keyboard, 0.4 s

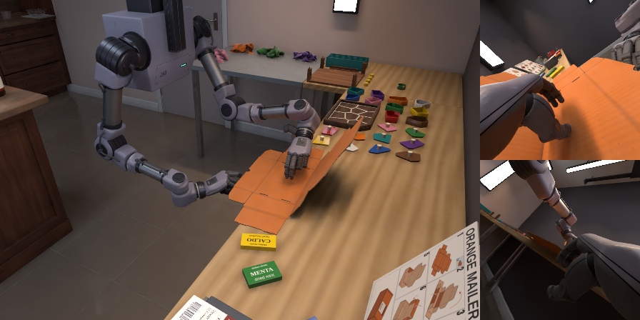R -11 782 1111, 79 56 25, 53 -83 17, 47, tips 15 16 125, 23 78 126, 5 76 125, -11 40 66, -27 37 60. L 185 704 1080, -12 94 -31, 35 33 87, 43, tips 14 -19 124, 23 -78 125, 5 -78 125, -11 -40 66, -27 -38 59. Base. Camera 1551, 0 51 86, 100 0 0

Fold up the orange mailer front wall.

R> d4 r19 s7 q1 middle 0 1 1 L> z8 thumb 1 3 0
